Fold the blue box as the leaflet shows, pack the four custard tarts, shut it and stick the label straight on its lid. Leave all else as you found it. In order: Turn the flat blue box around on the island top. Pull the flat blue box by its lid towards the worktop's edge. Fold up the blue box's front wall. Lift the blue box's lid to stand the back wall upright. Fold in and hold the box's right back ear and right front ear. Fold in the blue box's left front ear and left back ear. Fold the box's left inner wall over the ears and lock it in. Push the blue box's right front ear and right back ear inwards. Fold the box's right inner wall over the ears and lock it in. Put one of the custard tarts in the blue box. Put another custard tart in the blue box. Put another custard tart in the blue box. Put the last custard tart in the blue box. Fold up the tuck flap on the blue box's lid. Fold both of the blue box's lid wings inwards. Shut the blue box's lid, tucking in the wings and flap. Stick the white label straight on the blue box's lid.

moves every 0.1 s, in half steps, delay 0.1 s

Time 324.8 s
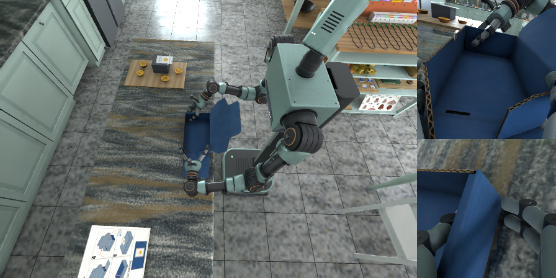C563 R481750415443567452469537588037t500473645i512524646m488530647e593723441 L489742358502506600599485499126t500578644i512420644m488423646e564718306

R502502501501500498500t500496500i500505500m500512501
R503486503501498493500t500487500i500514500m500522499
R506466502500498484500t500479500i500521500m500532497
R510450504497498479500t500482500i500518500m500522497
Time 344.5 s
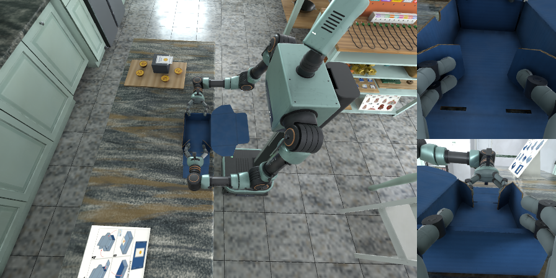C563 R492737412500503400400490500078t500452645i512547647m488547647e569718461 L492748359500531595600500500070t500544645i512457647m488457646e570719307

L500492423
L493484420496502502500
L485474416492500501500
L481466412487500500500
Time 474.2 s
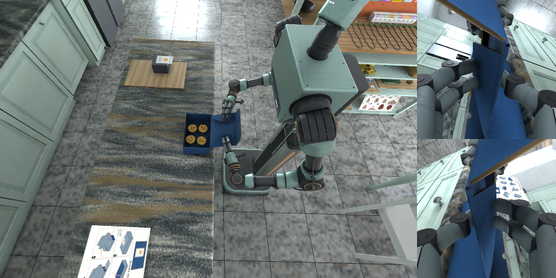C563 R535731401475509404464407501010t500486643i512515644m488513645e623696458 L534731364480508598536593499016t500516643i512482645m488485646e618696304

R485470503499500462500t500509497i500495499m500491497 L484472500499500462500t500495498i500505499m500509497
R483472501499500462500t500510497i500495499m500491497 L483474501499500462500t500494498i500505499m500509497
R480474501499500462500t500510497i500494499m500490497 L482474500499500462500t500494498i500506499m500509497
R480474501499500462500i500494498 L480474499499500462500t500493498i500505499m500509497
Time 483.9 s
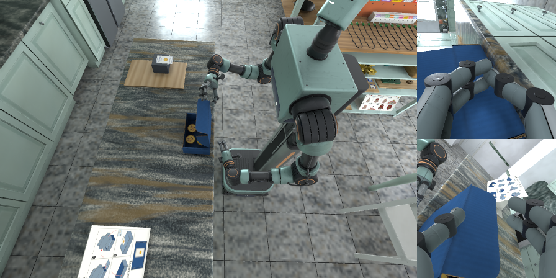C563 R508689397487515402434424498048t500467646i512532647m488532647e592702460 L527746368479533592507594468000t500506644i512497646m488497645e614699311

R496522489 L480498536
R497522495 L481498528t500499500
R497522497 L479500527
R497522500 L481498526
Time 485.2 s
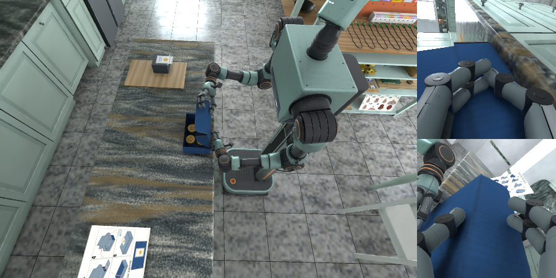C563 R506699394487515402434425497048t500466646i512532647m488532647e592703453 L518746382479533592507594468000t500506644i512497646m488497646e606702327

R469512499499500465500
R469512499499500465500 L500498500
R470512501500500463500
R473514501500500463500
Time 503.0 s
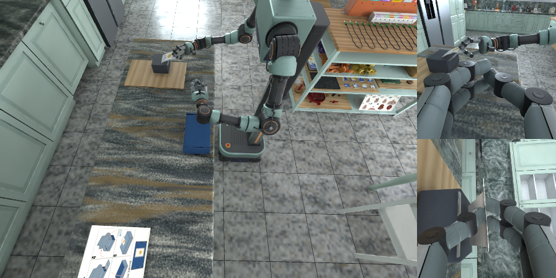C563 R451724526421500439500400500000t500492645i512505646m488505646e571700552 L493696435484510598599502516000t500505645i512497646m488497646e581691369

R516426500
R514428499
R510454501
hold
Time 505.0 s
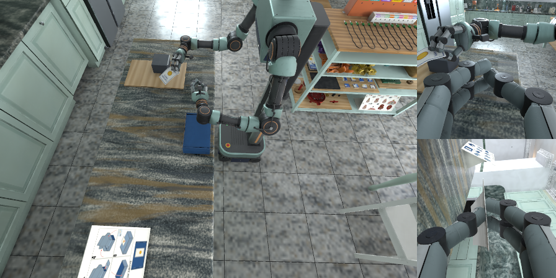C563 R458704466479503402496400498000t500492645i512505646m488505646e551696526 L493696435484510598599502516000t500505645i512497646m488497646e581691369

hold
hold
hold
hold
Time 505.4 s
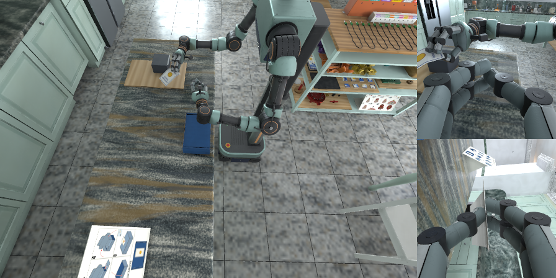C563 R458704466481504402496400497000t500492645i512505646m488505646e549695524 L493696435484510598599502516000t500505645i512497646m488497646e581691369

hold
hold
hold
B500501500
B499504498
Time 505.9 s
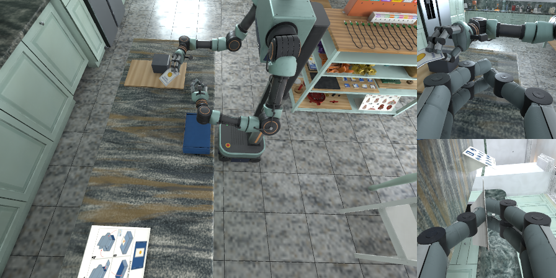C563 R458704466481504402496400497000t500492645i512505646m488505646e549695524 L493696435484510598599502516000t500505645i512497646m488497646e581691369

B497509495
B494515491
B491521487
R505496497 B489527483
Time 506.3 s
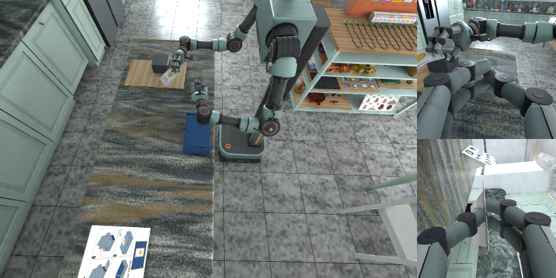C563 R459704465479504402496400497000t500492645i512505646m488505646e551695522 L493696434485510598599502515000t500505645i512497646m488497646e581691366

B487533480
B485539477
B483543473
B481548470
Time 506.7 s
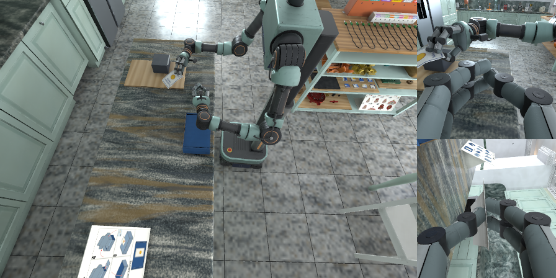C563 R464704459474504404496400497000t500492645i512505646m488505646e559695511 L496696426491510599600502509000t500505645i512497646m488497646e580691353

B480553468
B479556466
B478559464
B477562462
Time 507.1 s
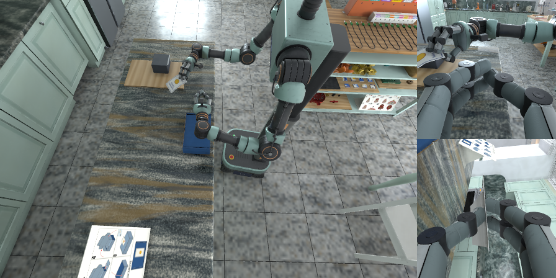C563 R471704450465504407496400497000t500492645i512505646m488505646e570695492 L500696414500510599600502500000t500505645i512497646m488497646e576691333

B476565461
B475568458
B474570457
B474569458
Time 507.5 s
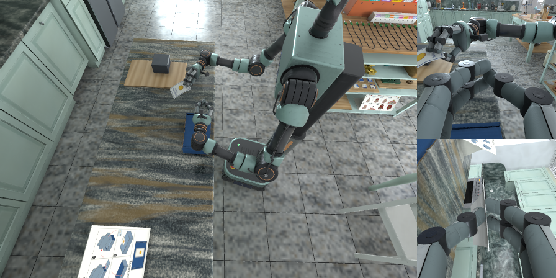C563 R478704437454504411495400498000t500492645i512505646m488505646e582695467 L503696398512510599599502488000t500505645i512497646m488497646e569691309

B474571457
B475570458
B475567459
B475567459
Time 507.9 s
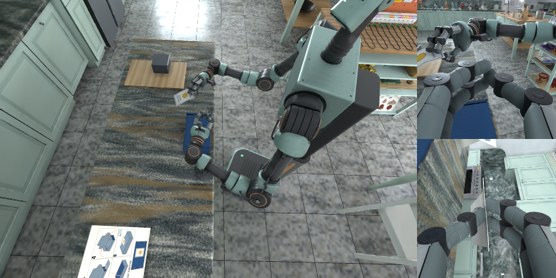C563 R485704421443504418495400498000t500492645i512505646m488505646e591695439 L504696380524510597597502475000t500505645i512497646m488497646e559691284

B476565460
B477561463
B478559464
B479555466
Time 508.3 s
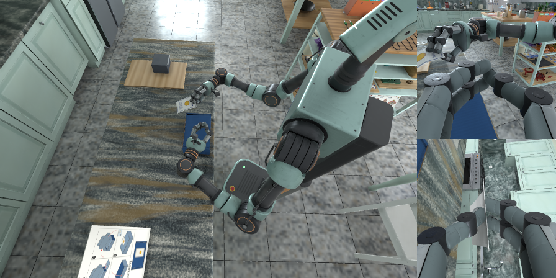C563 R489704407434504425495400499000t500492645i512505646m488505646e597695412 L503696364536510593593502464000t500505645i512497646m488497646e546691262

B480552468
B482546472
B484541475
B486536478
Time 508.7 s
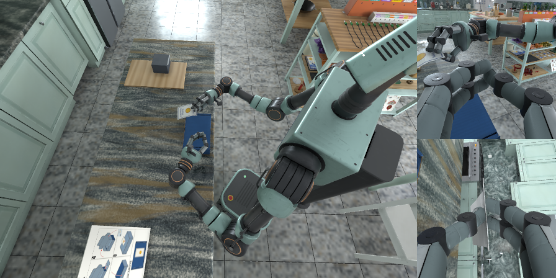C563 R490704395427504432495400499000t500492645i512505646m488505646e599695390 L501696350544510589589502455000t500505645i512497646m488497646e534691245

B488530481
B491525485
B493518489
B495513492
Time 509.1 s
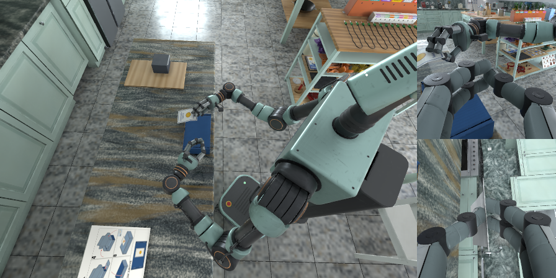C563 R491704388423504436495400500000t500492645i512505646m488505646e599695377 L499696343549510586587502450000t500505645i512497646m488497646e526692236

B497506496
hold
hold
hold
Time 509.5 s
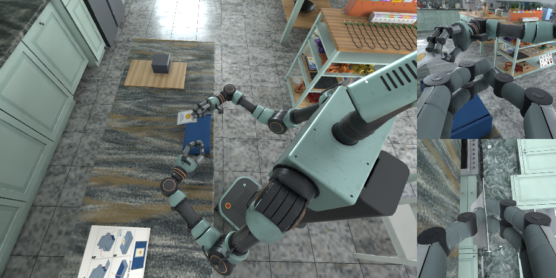C563 R491704386422504437495400500000t500492645i512505646m488505646e599695373 L498696341551510586586502449000t500505645i512497646m488497646e524692234

hold
hold
R495526493500500497500 L489504504498492509500
R492554491501502493500 L477512514493484518500
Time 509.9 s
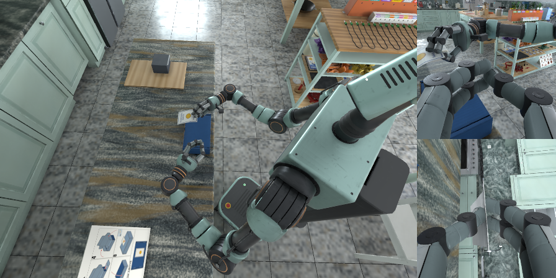C563 R491704387422504437495400500000t500492645i512505646m488505646e599695373 L498696341551510586586502449000t500505645i512497646m488497646e524691233

R502558494499502489500 L472514518490482521500
R517548499500502484500 L470514519489482522500
R530540499500500479500 L472514521490482523500
R535532499498500475500 L473516519492480522500
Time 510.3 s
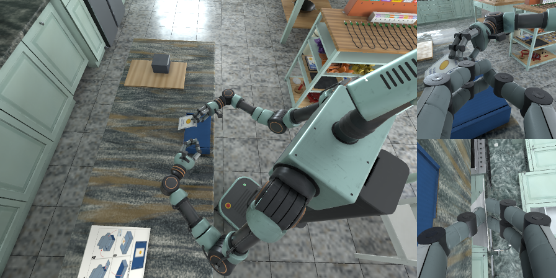C563 R491715386422510438487401500000t500492645i512505646m488505646e599695373 L492700345538522590591511459000t500505645i512497646m488497646e523691233

R535530499499500470500 L472516518492480522500
R533528499500500466500 L473516516490480521500
R527526499499500465500 L472514518490482521500
R523524501499500465500 L472516518490482521500
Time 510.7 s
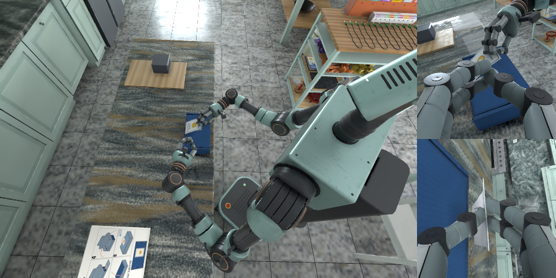C563 R498723385426526438466406501000t500492645i512505646m488505646e603697371 L485704349521532592593524471000t500505645i512497646m488497646e525693235

R518520500500500466500 L470516519490480523500
R514516499501500469500 L474514517492482522500
R508508499499500480500 L485506511495488512500
L496500502497496503500
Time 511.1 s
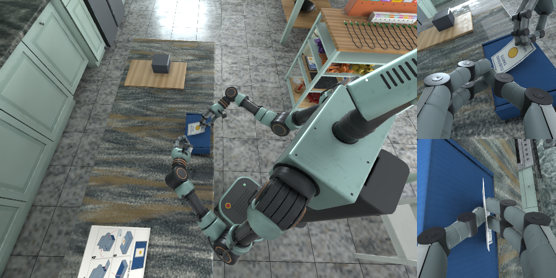C563 R502728385435543438444417502000t500492645i512505646m488505646e602697371 L478708353502540591591537481000t500505645i512497646m488497646e529696240

L501498498
Rt500512494i500488494m500489495
hold
L503498500
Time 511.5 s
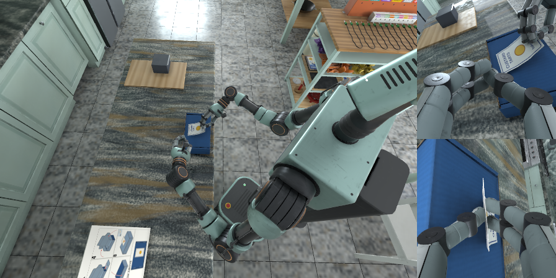C563 R502728385436545438441419502000t500492645i512505646m488505646e601697371 L477708353500541591591538483000t500505645i512497646m488497646e529697241

L504498501
hold
hold
L503498500
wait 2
L510514522500514500500
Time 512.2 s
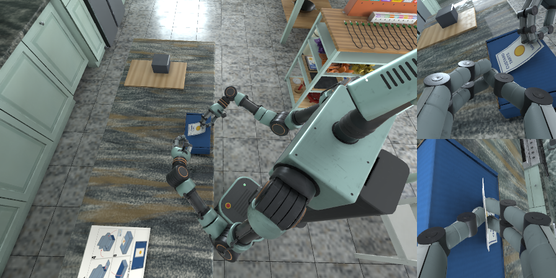C563 R502728385436545438441419502000t500492645i512505646m488505646e601697371 L477708354500541591591538483000t500505645i512497646m488497646e529697242

L517532544500528500500
R502500501 L520538557500534500500
L521538558499536502500
L523538556499536502500
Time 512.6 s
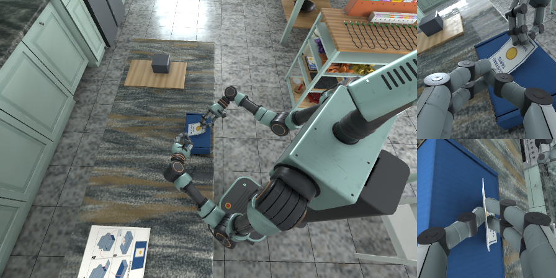C563 R502728385436545438441419502000t500492645i512505646m488505646e601697371 L480714361515541590587538468000t500505645i512497646m488497646e529700254

L522538554500534500500
L522536554500534500500
L519536551500532500500
L516534543500524500500
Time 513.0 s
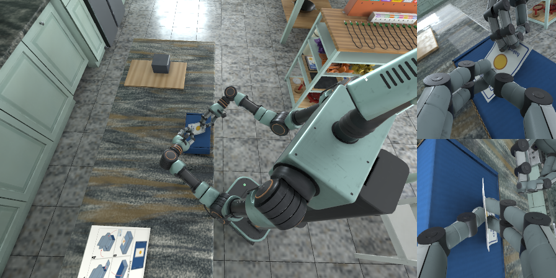C563 R502729385436545438441419502000t500492645i512505646m488505646e601697371 L485722373538541583576538447000t500505645i512497646m488497646e524699274

L512530532499514502500
L509526523499508502500
L506522518
L502522510
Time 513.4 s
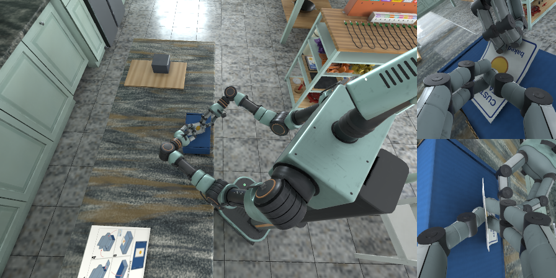C563 R502729386436545438441419502000t500492645i512505646m488505646e601697371 L487729381548541577568538437000t500505645i512497646m488497646e521695285

L502518504
L503516503
L502512501
L501512498
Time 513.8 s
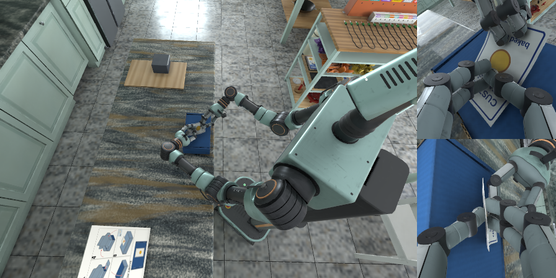C563 R502729385436545438441419502000t500492645i512505646m488505646e601697371 L488734383549541577568538437000t500505645i512497646m488497646e520694288

L501512498
hold
hold
hold
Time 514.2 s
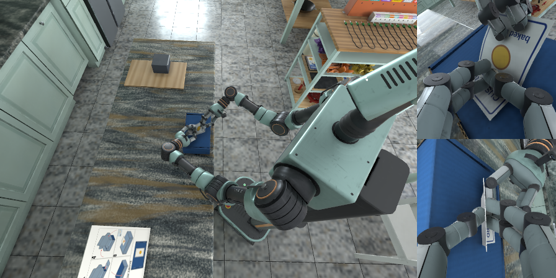C563 R502729385436545438441419502000t500492645i512505646m488504646e601697371 L488735383548541577568538437000t500505645i512497646m488497646e519694288

Rt500509496i500491496m500492496
Rt500503499i500497499m500497499
Rt500499500i500501500m500501500
Rt500498500i500502500m500502500
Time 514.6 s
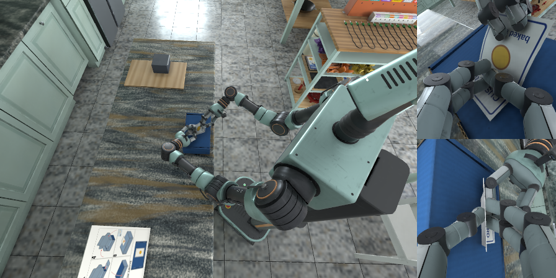C563 R502729385436545438441419502000t500492645i512505646m488504646e601697371 L488735383548541577568538437000t500505645i512497646m488497646e519694288

Rt500497500i500503500m500504500
Rt500496500i500505500m500505500
Rt500492500i500508500m500509500
Rt500491500i500507500m500508500
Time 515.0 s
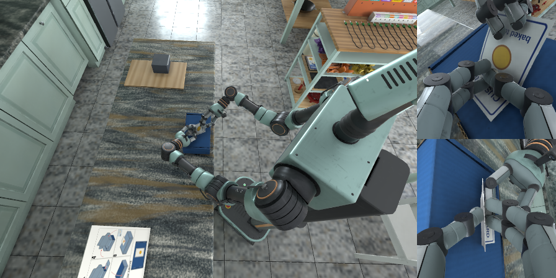C563 R502728385436545438441419502002t500489645i512508646m488507646e601697371 L488735383548541577568538437000t500505645i512497646m488496646e519694288

Rt500491500
Rt500493500i500503500
Rt500496501
hold
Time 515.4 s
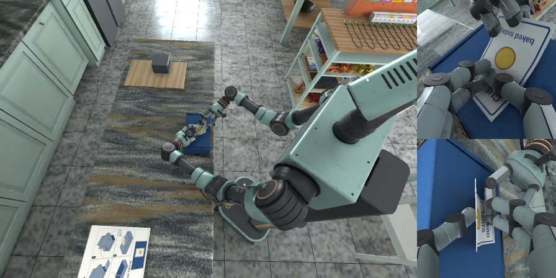C563 R502728385436545438441419502018t500479645i512514646m488515646e601697371 L488735383548541577568538437000t500505645i512497646m488496646e519694288

hold
R511498496t500501501
R521498497
R527498497t500502500
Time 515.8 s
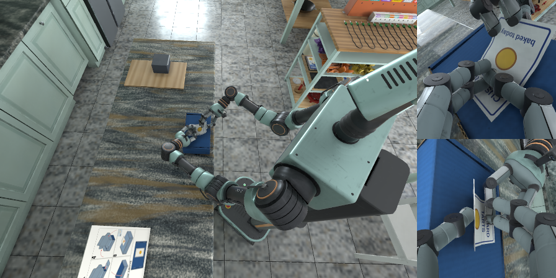C563 R503728386436545438441419502020t500478646i512515646m488515646e602697371 L488735383548541577568538437000t500505645i512497646m488497645e519694288

R527496499t500505499
R527498499
R524498500t500504500
R515498497
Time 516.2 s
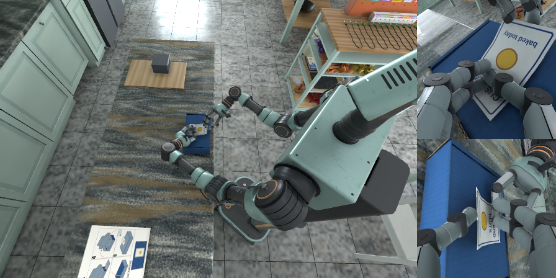C563 R509728385436545438441419502016t500482645i512515646m488515646e607699370 L488736383548541577568538437000t500505645i512497646m488496646e519694288

R506498500
hold
hold
hold
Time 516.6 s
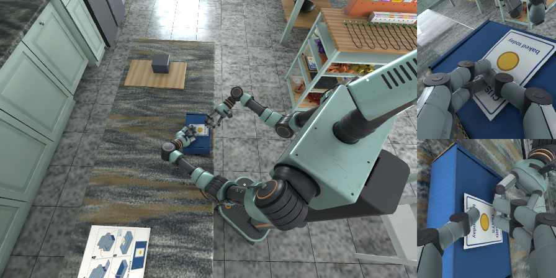C563 R510728385436545438441419502014t500484646i512515646m488515646e608700370 L488736383548541577568539437000t500505645i512497646m488496646e519694288

hold
R527500499500500506500
R551506496501500511500
R556518496500500516500
R545528497500500518500
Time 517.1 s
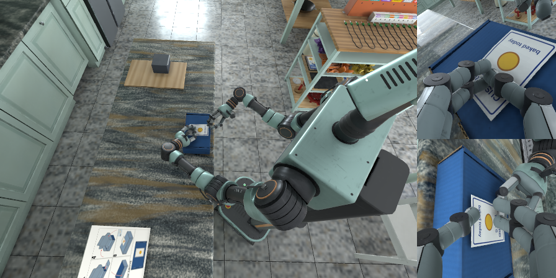C563 R515729385434543438444417502014t500484646i512515646m488515646e614701369 L488735383548541577568538437000t500505645i512497646m488496646e519694288

R528540498500500518500
R518548497501500517500
R515550497501500517500
R513546498501500517500
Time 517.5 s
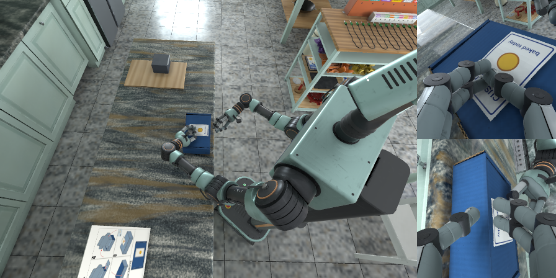C563 R522737384429534438456410501014t500484646i512515646m488515646e622702368 L488736383548541577568539437000t500505645i512497646m488496646e519694288

R501538498501500514500
R489524498499500510500
R480512499500500506500
R480504499
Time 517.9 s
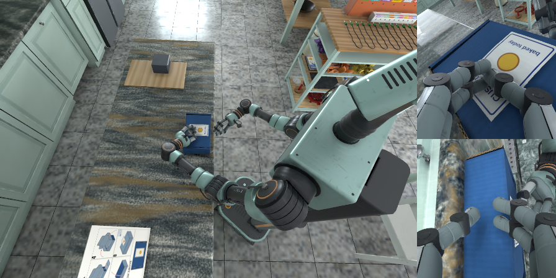C563 R522745384426526438465406501014t500484646i512515646m488515646e620702369 L488736383548541577568539437000t500505645i512497646m488496646e519694288

R487498500
hold
R500498500
hold
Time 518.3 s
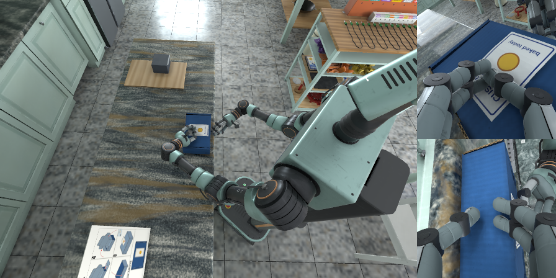C563 R520745384426526438466406501014t500484646i512515646m488515646e618702370 L488736383548541577568538437000t500505645i512497646m488496646e519694288

L505504497
L517504496
L531504498
L539504497
L542504497
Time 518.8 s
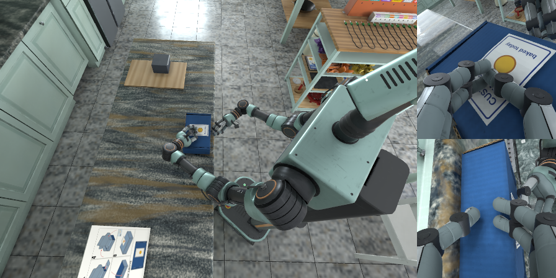C563 R519745384426526438466406501014t500484646i512515646m488515646e618702370 L490736383548541578568539438000t500505645i512497646m488494647e522695287

L542504497i500503500
L542506497i500502499
L541506496i500502499
L541506496
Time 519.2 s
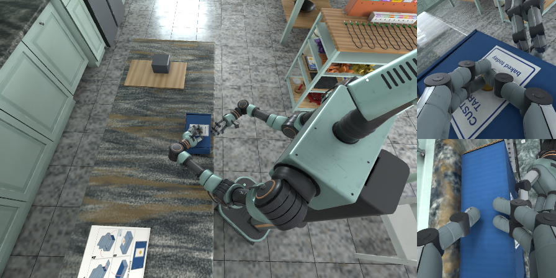C563 R519745384426526438466406501014t500484646i512515646m488515646e618702370 L498736383548541578568539438000t500505645i512497646m488492647e529698285

L541506496
Rm500501501 L538504499
L530494505
L515482510
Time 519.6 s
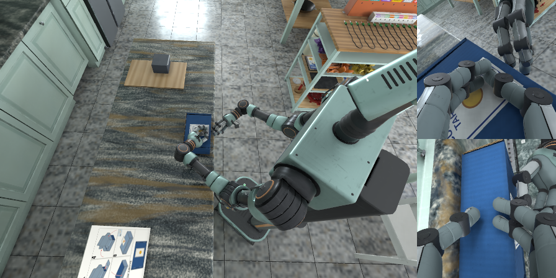C563 R520745384426526438466406501014t500484646i512515646m488514646e618702370 L505735382548541578568539438000t500505645i512497646m488490648e536700284

L484476515
L454478516
L426488515
L412496514
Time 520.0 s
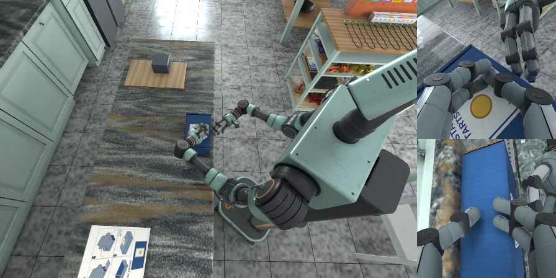C563 R520745384426526438466406501014t500484646i512515646m488515647e618702370 L503732386548541577568538437000t500505645i512497646m488495646e533699287

Rm500502501 L423506510
Rm500502500 L441514507
L470522504
Rm500502500 L497522500
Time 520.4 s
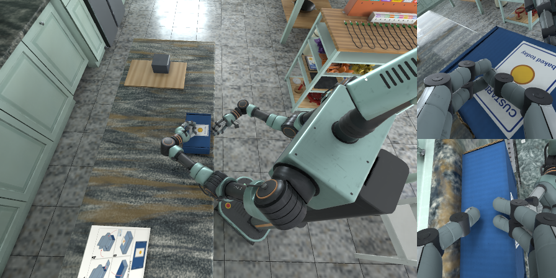C563 R519745384426526438466406501014t500484646i512515646m488515647e618702370 L486733388549541577568538437000t500505645i512497646m488495646e517691293

L521514497
L537506497
Rm500499500 L545506497
L547506498
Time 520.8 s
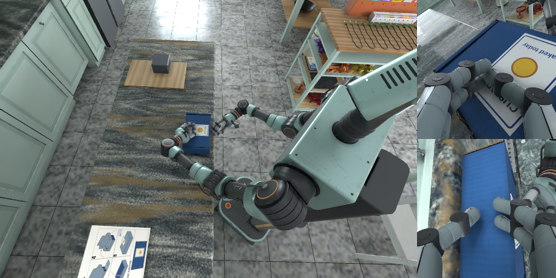C563 R519745384426526438466406501015t500484646i512515646m488517647e618702370 L488736388548541578568539438000t500505645i512497646m488493647e518692293

L545506497
L548506496
L548504496
L545504497
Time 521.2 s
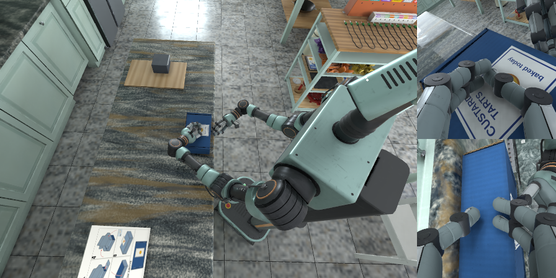C563 R520745384426526438466406501014t500484646i512515646m488515646e618702370 L496736388548541578568539438000t500505645i512497646m488490648e526696291

Rm500501501 L545504497
L545504494
Rm500502501 L537500487
L527494478
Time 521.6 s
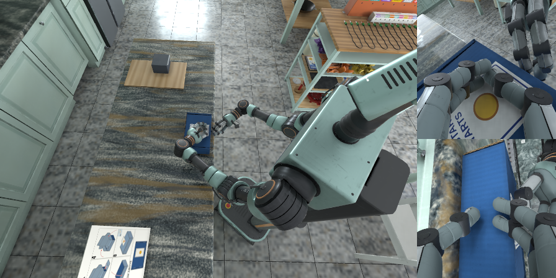C563 R520745384426526438466406501014t500484646i512515646m488514646e618702370 L504735388548541578568539438000t500505645i512497646m488490648e534699289

L513486469
L500478463
Rm500502500 L476478463
L454486471
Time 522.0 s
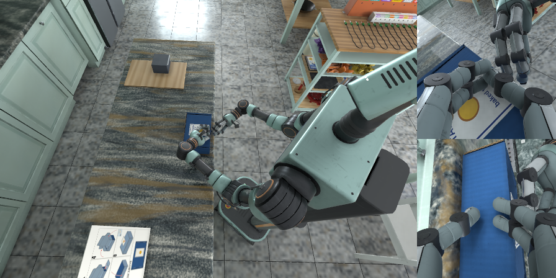C563 R520745384426526438466406501014t500484646i512515646m488515647e618702370 L507733383548541577568538437000t500505645i512497646m488495646e538701284

Rm500502500 L428492480
Rm500501500 L414500486
L418506490
L438514492
